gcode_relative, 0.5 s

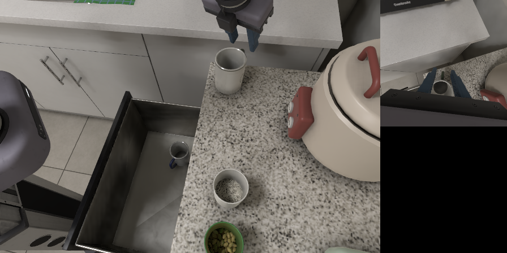R 664 -95 970, 38 13 -92, 33 -94 0, 46. Camera 329 -420 1386, 20 43 -88, 83 -55 -8

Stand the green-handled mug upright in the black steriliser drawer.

G91 G1 X9.0 Y3.0 Z-45.0 A0.0 B0.2 C-0.2 S45.6
